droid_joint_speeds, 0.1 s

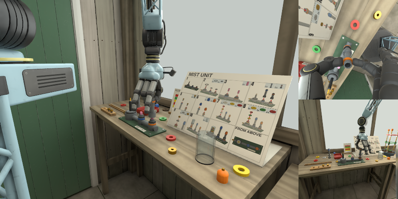R joints 71 38 42 130 -50 32 -157, 446 -276 136, -3 2 -100, -97 23 3, 22, tips 0 -25 157, 30 96 176, 0 20 160, -30 95 176. Torso joints 544. Camera -216 -460 312, 93 28 -23, 28 -96 -1

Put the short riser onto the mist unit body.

[-0.05, 0.03, -0.07, 0.01, -0.07, -0.06, 0.06, 0.95, 0.000, 0.000, 0.000, 0.000, 0.000, 0.000, 0.000, 0.000, 0.000, 0.000, 0.000, 0.000, 0.000]
